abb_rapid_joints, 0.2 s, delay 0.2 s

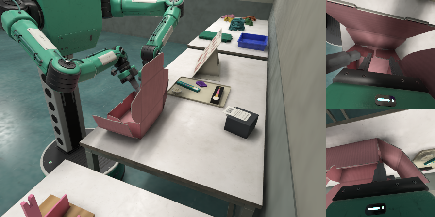R joints 70 11 -101 116 29 -90 97, 462 79 892, 58 13 -81, -22 98 0, 0. L joints 95 27 -117 105 85 -65 3, 531 92 890, 4 1 -100, 97 23 4, 53. Torso joints 675. Base. Camera 1130 -715 1422, -46 72 -52, 82 57 5
T_ROB_R: MoveAbsJ [69.8,10.6,-101.3,116.3,29.4,-90.3,97.2], vmax, fine, tool0;
T_ROB_R: g_MoveTo 0.0;
T_ROB_L: MoveAbsJ [94.5,26.6,-116.7,105.5,84.5,-65.4,3.0], vmax, fine, tool0;
T_ROB_L: g_MoveTo 53.0;
Set_torso [674.5];
Set_base [0.0,0.0,0.0];

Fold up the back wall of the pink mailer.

T_ROB_R: MoveAbsJ [70.1,12.2,-100.9,122.3,30.7,-94.0,99.0], vmax, fine, tool0;
T_ROB_L: MoveAbsJ [92.8,26.1,-116.9,104.0,86.0,-64.8,1.0], vmax, fine, tool0;
T_ROB_L: g_MoveTo 52.3;
Set_torso [677.4];
Set_base [-0.1,0.0,0.0];
